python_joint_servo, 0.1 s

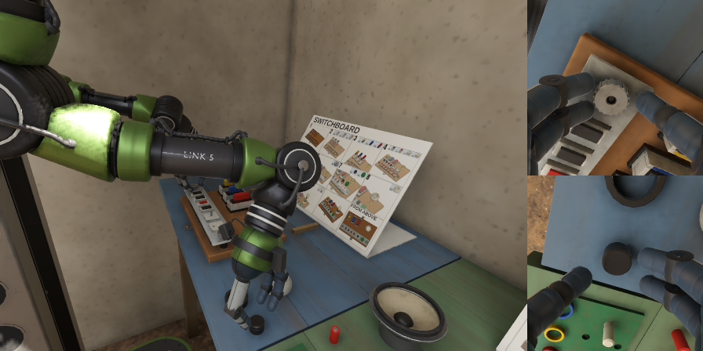R joints 17 -20 100 -25 -112 -40, 244 -316 865, 0 0 -100, 94 34 0, 34, tips 0 -26 146, 12 25 146, -12 25 146. L joints -22 -31 111 -33 -53 -124, 305 180 885, 0 0 -100, 94 34 0, 30, tips 0 24 145, 12 -23 146, -12 -23 146. Torso joints 806. Base. Camera 73 -599 1226, 49 79 -36, 85 -52 3
right.servo_j([0.298, -0.342, 1.747, -0.433, -1.960, -0.693])
right.gripper.move(0.034)
right.move_thumb(0.000, -0.026, 0.146)
right.move_index(0.012, 0.025, 0.146)
right.move_middle(-0.012, 0.025, 0.146)
left.servo_j([-0.386, -0.537, 1.929, -0.572, -0.919, -2.160])
left.gripper.move(0.030)
left.move_thumb(0.000, 0.024, 0.145)
left.move_index(0.012, -0.023, 0.146)
left.move_middle(-0.012, -0.023, 0.146)
torso.move(0.806)
base.move(0.000, 0.000, 0.000)

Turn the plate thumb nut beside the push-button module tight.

right.move_thumb(0.000, -0.025, 0.146)
left.servo_j([-0.397, -0.541, 1.931, -0.578, -0.923, -2.147])
base.move(0.000, 0.000, -0.001)
